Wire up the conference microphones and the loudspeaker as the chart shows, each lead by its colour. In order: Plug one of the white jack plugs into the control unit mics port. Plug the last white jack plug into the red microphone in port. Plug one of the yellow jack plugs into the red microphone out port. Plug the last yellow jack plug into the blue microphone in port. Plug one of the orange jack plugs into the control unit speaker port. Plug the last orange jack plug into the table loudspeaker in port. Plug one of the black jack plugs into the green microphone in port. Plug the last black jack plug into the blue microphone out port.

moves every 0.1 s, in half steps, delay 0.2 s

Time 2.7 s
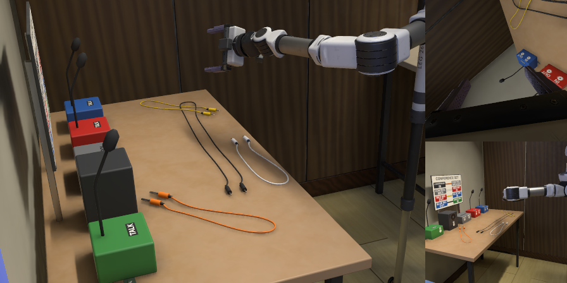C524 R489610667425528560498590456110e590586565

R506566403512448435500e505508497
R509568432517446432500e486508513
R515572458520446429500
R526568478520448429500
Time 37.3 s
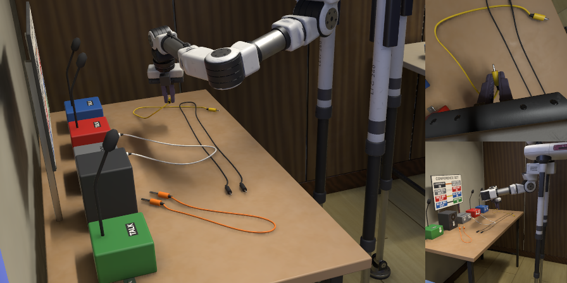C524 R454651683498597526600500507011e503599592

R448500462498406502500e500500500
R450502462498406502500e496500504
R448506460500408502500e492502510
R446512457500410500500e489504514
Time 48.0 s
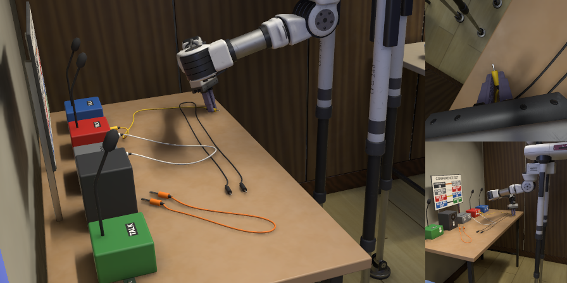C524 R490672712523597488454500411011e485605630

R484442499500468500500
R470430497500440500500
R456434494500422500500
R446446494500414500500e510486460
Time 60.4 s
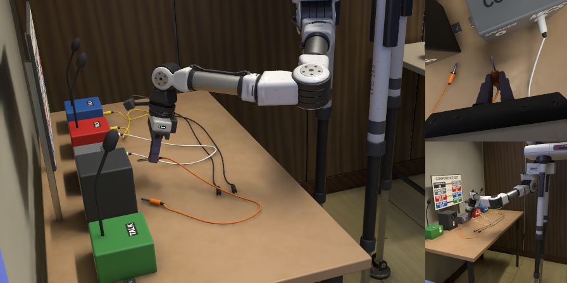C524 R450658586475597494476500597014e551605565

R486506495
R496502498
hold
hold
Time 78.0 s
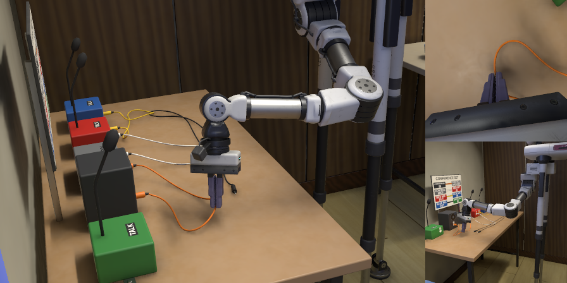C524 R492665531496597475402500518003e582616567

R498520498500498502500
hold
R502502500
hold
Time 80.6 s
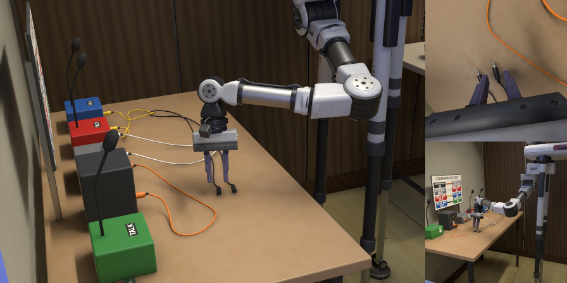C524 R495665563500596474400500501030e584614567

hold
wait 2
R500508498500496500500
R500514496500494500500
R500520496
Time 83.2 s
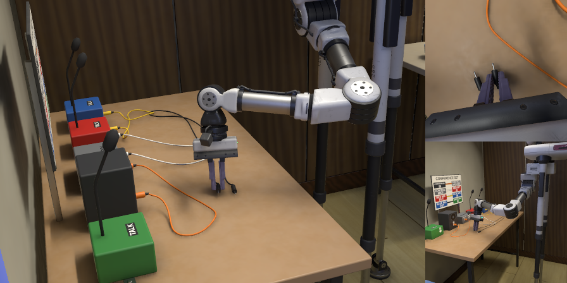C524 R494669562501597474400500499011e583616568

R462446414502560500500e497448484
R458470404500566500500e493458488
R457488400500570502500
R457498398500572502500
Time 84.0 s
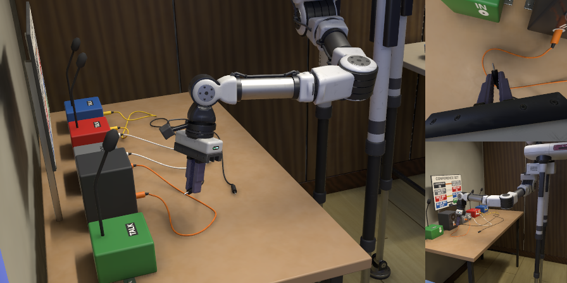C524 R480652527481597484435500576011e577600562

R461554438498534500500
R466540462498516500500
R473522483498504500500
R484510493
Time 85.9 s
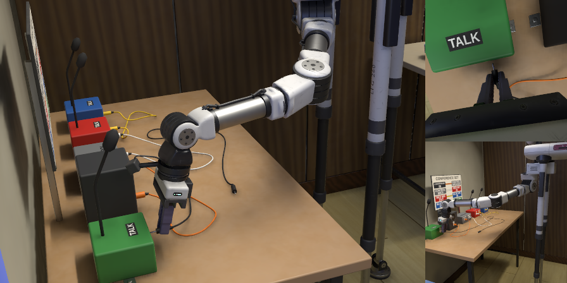C524 R464664508475597492468500595011e552601564

R490500498
R488500495
R486500495
R486500495
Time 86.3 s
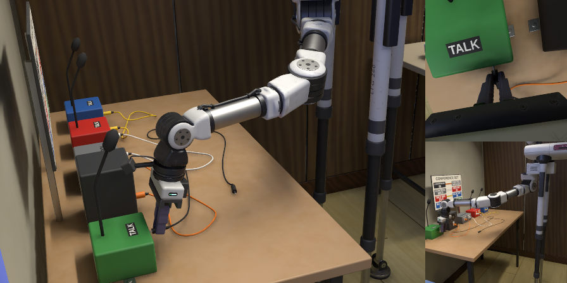C524 R462663507476597492468500595011e549601564

R486500495
R482500493
R480500493
R480500493
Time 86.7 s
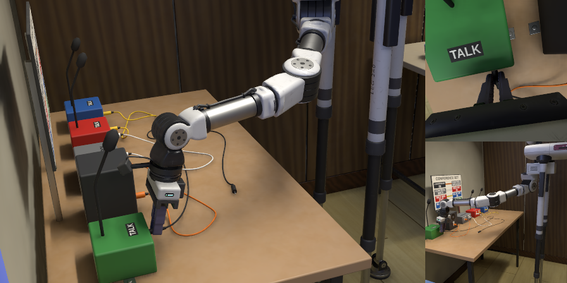C524 R460663507477597492469500595011e546601565

R488500495
R490500496
R494500498
R498500498
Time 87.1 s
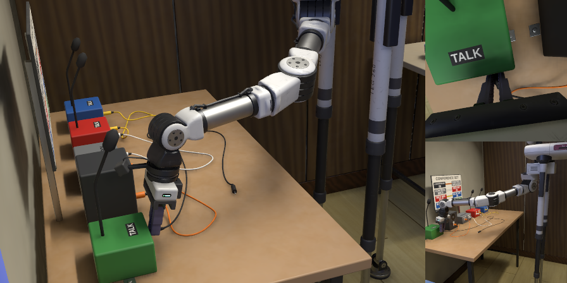C524 R459663507477597493469500595011e544600566

R500500500
R502500500
hold
hold
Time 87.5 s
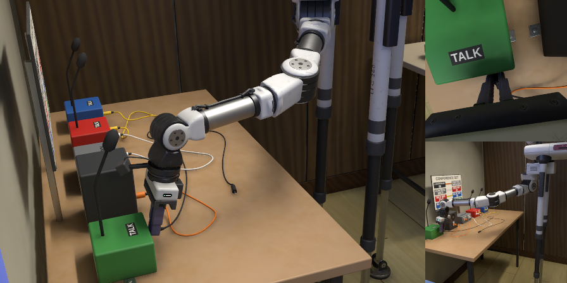C524 R459663507476597492469500595011e546601565

R500500500
R500500500500500500519
hold
R500500500
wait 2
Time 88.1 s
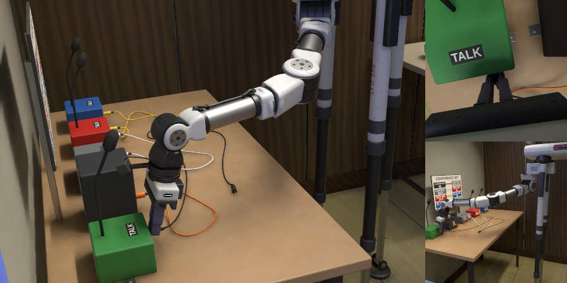C524 R459664507475597491469500595011e546601565

hold
R500496500
R504482502
R512464509500498500500e527480489
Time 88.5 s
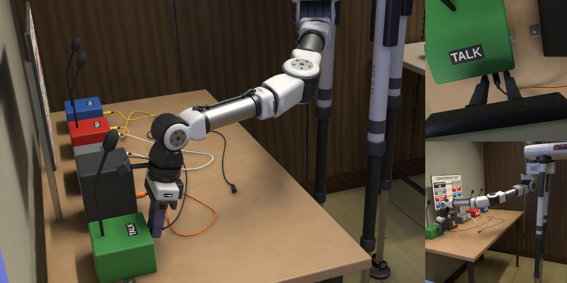C524 R459664507475597491469500595030e546601565

R532452534500484500500e569478481
R551450562500466500500
R566464581500448500500
R570482591500434500500
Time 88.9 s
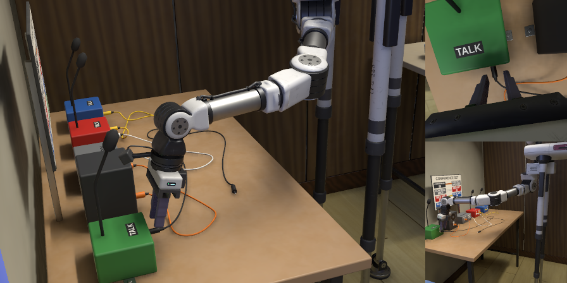C524 R462657510476596490464501593030e554598563

R570496593502426500500e578506502
R570500593502422500500
R570500591500422500500
R570502593500422498500
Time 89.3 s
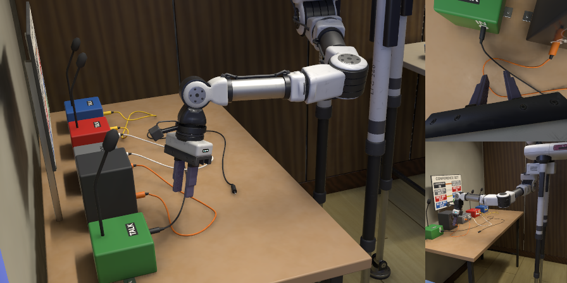C524 R477651529482596480426500568030e575598561

R572508593502424498500e532522509
R572518593500428500500e529530513
R566538587500438500500e530516509
R557558577502450498500e522516509
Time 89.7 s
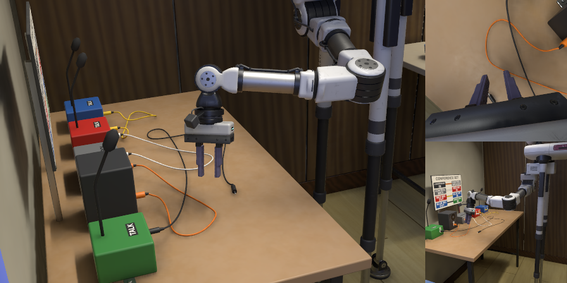C524 R492652549495596474401500517030e584603564

R536558550502470498500e514520509
R515546525
R506526506
hold
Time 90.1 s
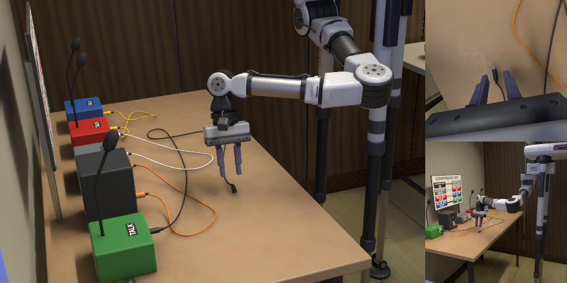C524 R503662564505597474402500481030e589607566

hold
hold
R498508500500506500500
R500516498500512500500
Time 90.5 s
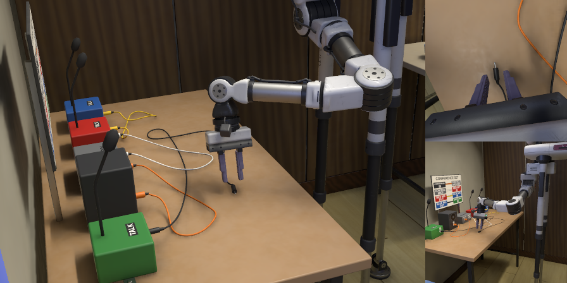C524 R504665565505597475402500480030e590609566

R500522498500512500500
R500524498500508500500
R500522500500504500500
R500518500
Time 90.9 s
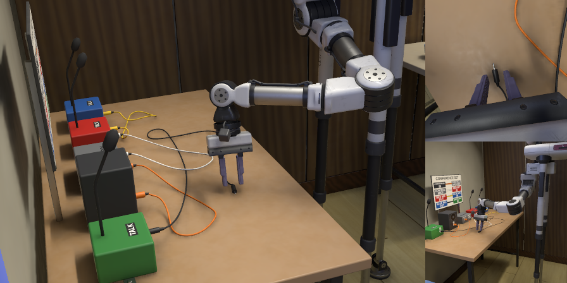C524 R504669565504597474401500487030e591609567

R500512500
R500508498
hold
hold
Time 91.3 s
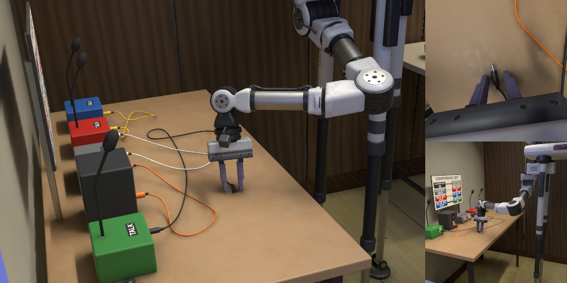C524 R504672565503597474401500488030e591611568

R500504500500500500470
hold
hold
hold
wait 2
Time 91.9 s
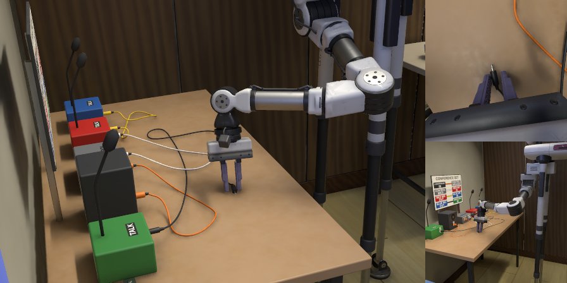C524 R504672565502597474401499488014e591611568

hold
hold
R502484498
R500462502500502498500e496478492
R487430521500506500500e483466485
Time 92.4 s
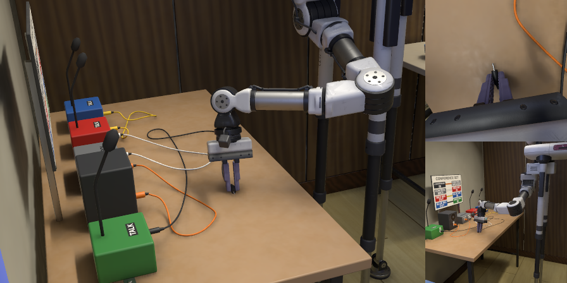C524 R504672565502597474401499488011e591611568

R470412545500512500500e463456478
R453422570500518500500e433438473
R438446591500522498500e407450476
R429472605500526500500e391450483
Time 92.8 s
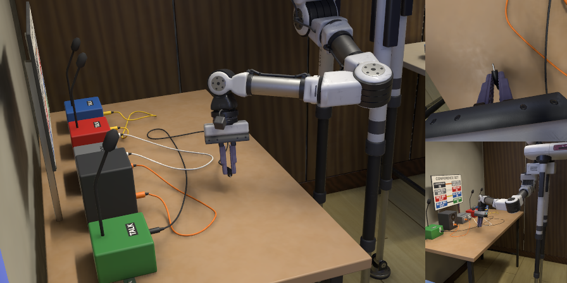C524 R501659569502597474400500493011e588605565

R427490611500528500500e382462493
R427498611500530500500e380482504
R427502611502530500500e379498516
R425502611502532500500e379502526
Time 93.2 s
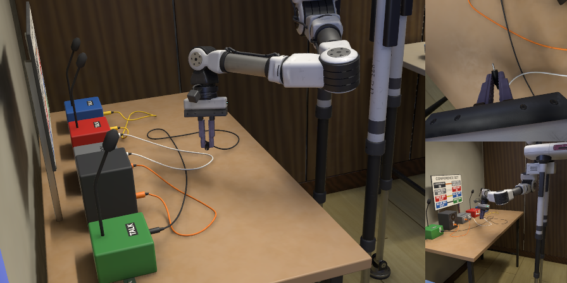C524 R486651591497596474401501512011e565594561

R425500613500534502500e382506535
R427500613500536502500e386508545
R427500611502536500500e389500553
R425500611502536500500e393498561
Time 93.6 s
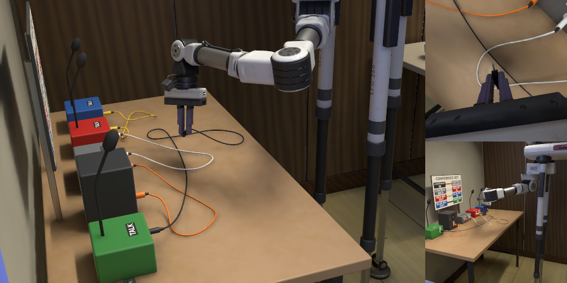C524 R470652615491597475406501535011e538594566

R425500613500536502500e399502569
R427502613500536502500e407500574
R427502613502534500500e414498578
R427500611502534500500e420496584
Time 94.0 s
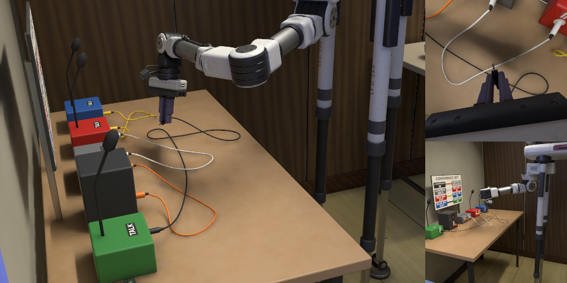C524 R453651640485597479419501559011e515594579

R425500613500534502500e428494587
R425500613500532502500e434494593
R425500613502532502500e439492599
R425498611502530502500e449504602
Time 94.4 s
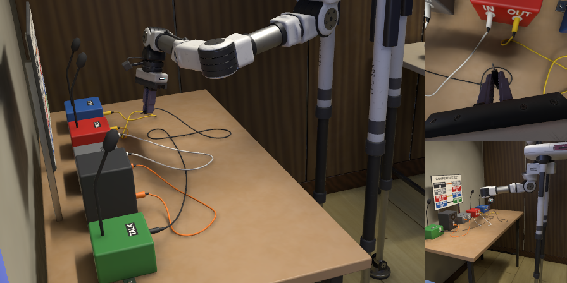C524 R438652664481597483437501578011e496593598

R427500611500526502500
R427516611500524502500
R429530605502522502500
R434546581502518502500e483514603
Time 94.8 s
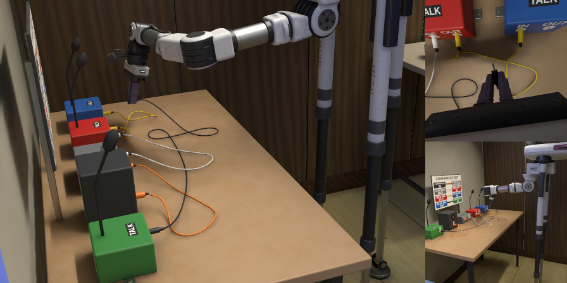C524 R422652689478597488455501589011e485593621

R441554553500514502500
R453542522
R466522500
R480506491
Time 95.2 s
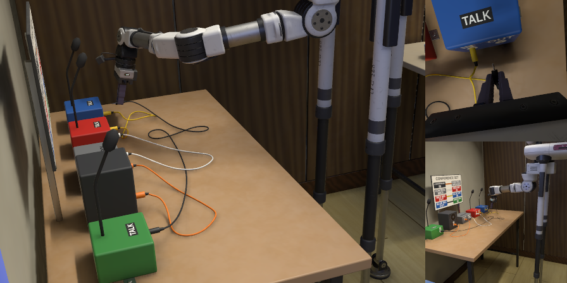C524 R408661708476597491468501595011e480596645

hold
hold
R498500498
hold
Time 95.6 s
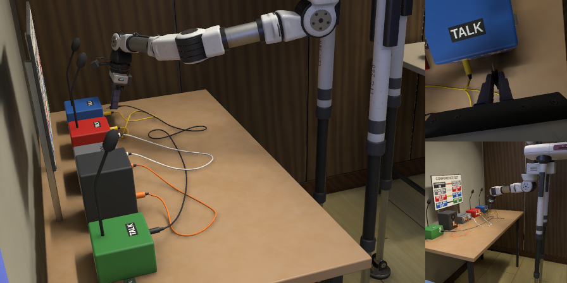C524 R403664708476597492469500595011e480598648

hold
hold
R496500502
R492500504
R490500506
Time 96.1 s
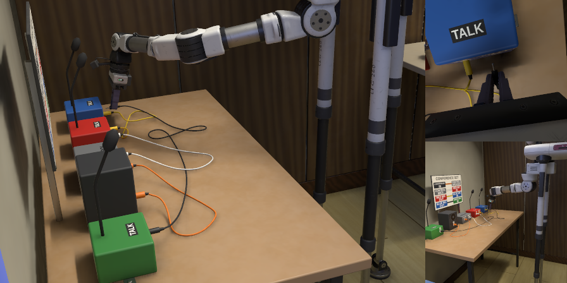C524 R403664707475597492469500595011e480598649

R490500506
R490500506
R488500503
R488500501
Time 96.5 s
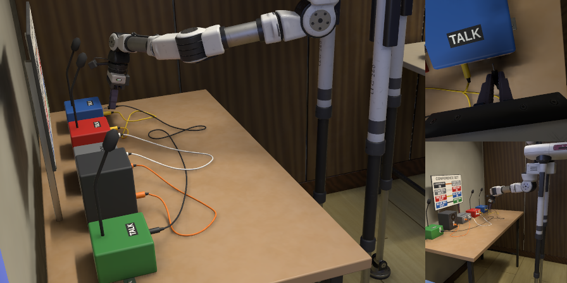C524 R401664708476597492469500595011e480598652

R490500502
R490498500
R488498497
R488500495
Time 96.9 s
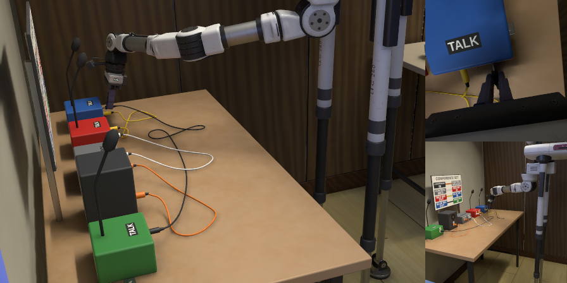C524 R399664709476597492469500595011e481597655

R488500495
R486500495
R486500495
R484500495
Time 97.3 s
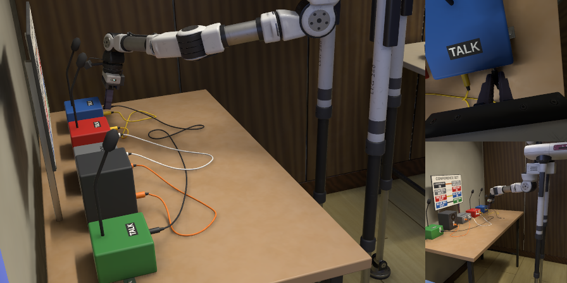C524 R397664708476597492469500595011e481597657

R482500493
R482500495
hold
R494500498
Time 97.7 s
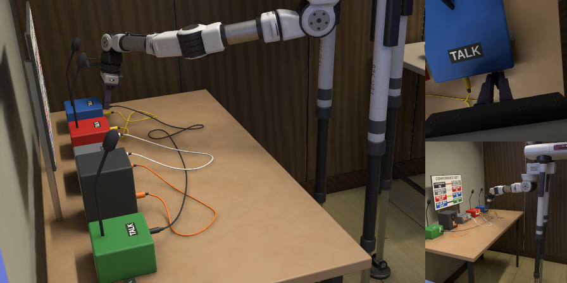C524 R395664708477597492469501595011e481597659

R496500498
R500500500
R504500500
hold
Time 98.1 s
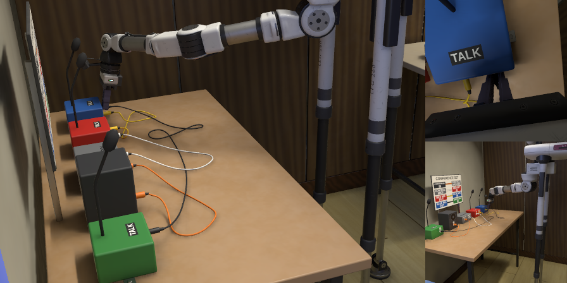C524 R395664708476597492469501595011e481597659

hold
R502500500
R500500500500500498519
hold
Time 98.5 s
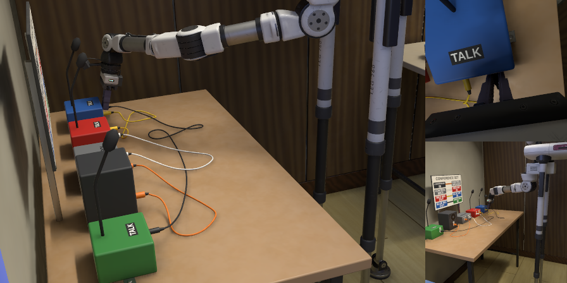C524 R395664708475596492469500595011e481597657

hold
hold
hold
hold
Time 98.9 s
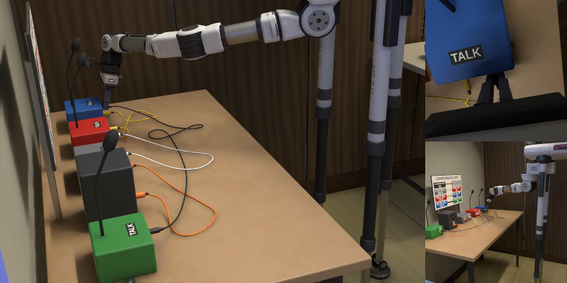C524 R395664708476597492469500595014e481597658

hold
R504488502
R510470504
R526448507e496472464
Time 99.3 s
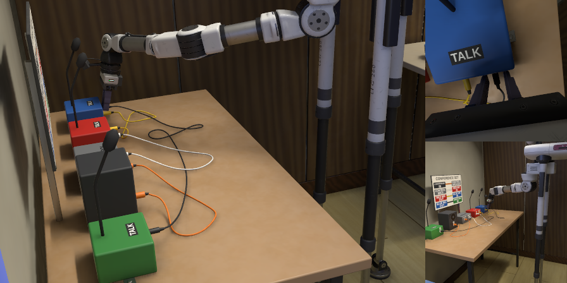C524 R395664708476597492469500595030e481597658

R543434512500500500540e494468454
R563432519500500500540e496468450
R575438523500500500540e498470454
R577444524500498500540
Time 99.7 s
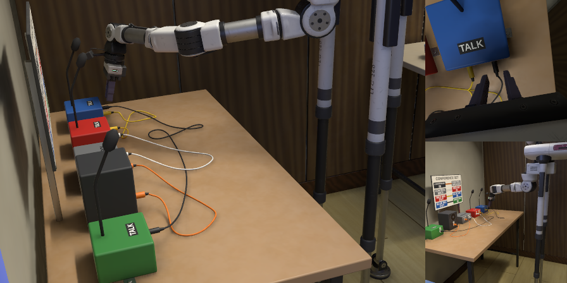C524 R401654709475597492469500595030e480593651

R573450523500498498540
R555460519500500498540
R536476512500500498540
R518490505500500498538
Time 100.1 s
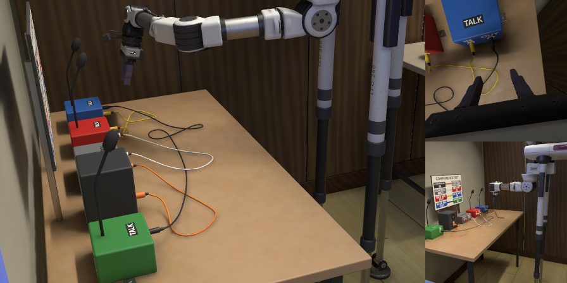C524 R417641715475596492469500595063e479587643

hold
hold
hold
hold
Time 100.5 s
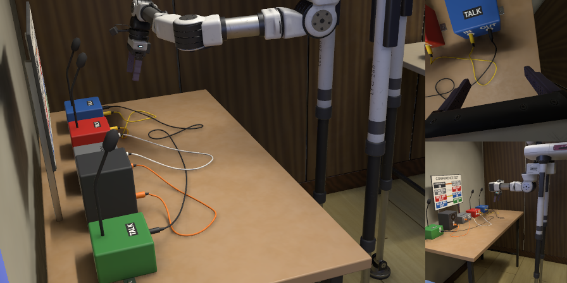C524 R421638716476597492469500595110e479586642

hold
hold
hold
hold
